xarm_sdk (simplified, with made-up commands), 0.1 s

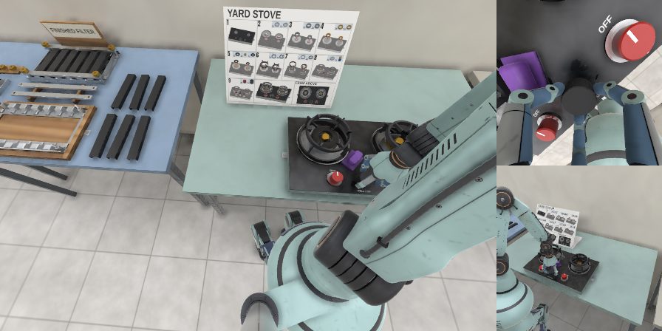R 118 -259 73, 0 0 -100, -98 22 0, 50, tips 0 -34 146, 28 16 146, -29 16 146. Base. Head -17 66. Camera 32 192 664, 39 -12 -91, -30 -96 0
arm.set_servo_cartesian([118.2, -258.8, 73.3, 180.0, 0.0, -102.5])
arm.set_gripper_position(301)
arm.move_thumb(0.0, -33.6, 146.0)
arm.move_index(28.1, 16.4, 146.1)
arm.move_middle(-29.2, 16.1, 145.9)
base.move(0.0, 0.0, 0.0)
head.move(-17.2, 65.8)

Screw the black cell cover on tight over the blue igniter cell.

arm.set_servo_cartesian([118.2, -258.8, 73.3, 180.0, 0.0, -81.0])
arm.set_gripper_position(309)
arm.move_thumb(0.0, -34.2, 145.7)
arm.move_index(28.0, 16.7, 145.7)
arm.move_middle(-30.7, 16.8, 145.7)
head.move(-17.3, 65.7)
